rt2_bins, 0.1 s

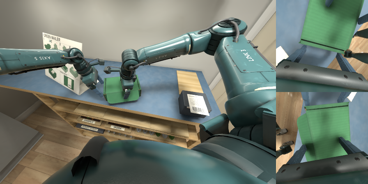R 485 -96 74, 34 13 -93, 94 -13 33, 109. L 548 23 59, -3 -29 -96, -99 15 -2, 100. Base. Head -22 46. Camera 102 -30 431, 65 -26 -72, -37 -93 0

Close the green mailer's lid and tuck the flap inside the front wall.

0 125 128 127 128 129 128 1 128 128 128 128 128 128 24 128 128 128 128 128
